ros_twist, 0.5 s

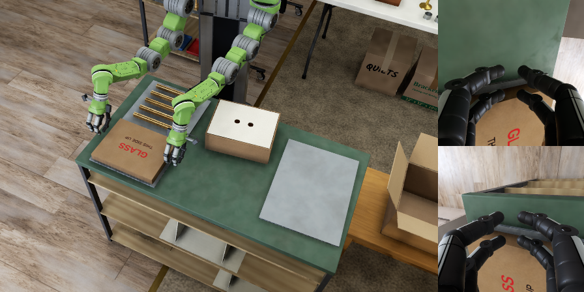R 695 -395 60, 39 -9 -92, -90 19 -40, 16, tips 19 -16 146, 18 16 146, -18 15 146, -18 -15 146. L 771 -31 62, 40 -8 -91, 89 -18 41, 16, tips 18 16 147, 18 -16 147, -18 -16 146, -18 16 147. Base. Camera 1719 337 1482, -60 -11 -79, -23 97 3

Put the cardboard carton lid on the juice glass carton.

right_twist: {linear: {x: 0.004, y: 0.016, z: -0.048}, angular: {x: 0.00, y: 0.00, z: 0.00}}
right_gripper: {position: 0.017}
right_thumb: {thumb_x: 0.000, thumb_y: 0.000, thumb_z: 0.000}
right_index: {index_x: 0.000, index_y: 0.000, index_z: 0.000}
right_middle: {middle_x: 0.000, middle_y: 0.000, middle_z: 0.000}
right_ring: {ring_x: 0.000, ring_y: 0.000, ring_z: 0.000}
left_twist: {linear: {x: -0.002, y: -0.015, z: -0.050}, angular: {x: 0.00, y: 0.00, z: 0.00}}
left_gripper: {position: 0.016}
left_thumb: {thumb_x: 0.000, thumb_y: 0.000, thumb_z: 0.000}
left_index: {index_x: 0.000, index_y: 0.000, index_z: 0.000}
left_middle: {middle_x: 0.000, middle_y: 0.000, middle_z: 0.000}
left_ring: {ring_x: 0.000, ring_y: 0.000, ring_z: 0.000}
cmd_vel: {linear: {x: 0.000, y: 0.000}, angular: {z: 0.000}}
